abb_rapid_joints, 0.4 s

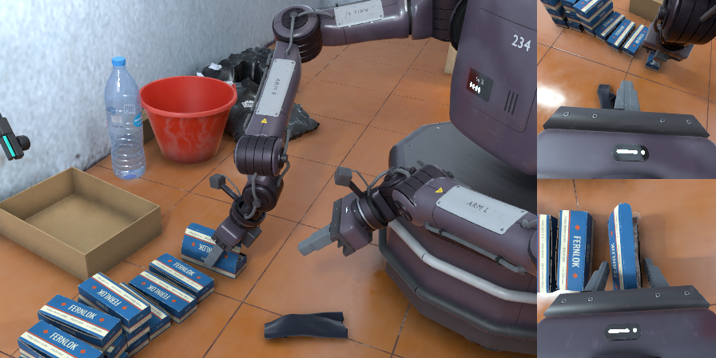R joints 78 27 -116 80 -63 -32 14, 541 -229 34, 31 -34 -89, -75 -66 -1, 60. L joints 69 33 -107 120 -17 -60 -77, 434 -43 159, 65 -37 -67, -49 -87 0, 0. Torso joints 15. Camera 814 699 798, -32 -79 -52, -93 35 4
T_ROB_R: MoveAbsJ [78.2,27.4,-116.0,80.1,-62.9,-32.3,14.2], vmax, fine, tool0;
T_ROB_R: g_MoveTo 59.8;
T_ROB_L: MoveAbsJ [69.1,33.1,-107.0,120.0,-16.8,-59.6,-77.1], vmax, fine, tool0;
T_ROB_L: g_MoveTo 0.0;
Set_torso [15.0];

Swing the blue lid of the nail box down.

T_ROB_R: MoveAbsJ [78.5,27.7,-115.3,78.9,-63.3,-29.5,12.4], vmax, fine, tool0;
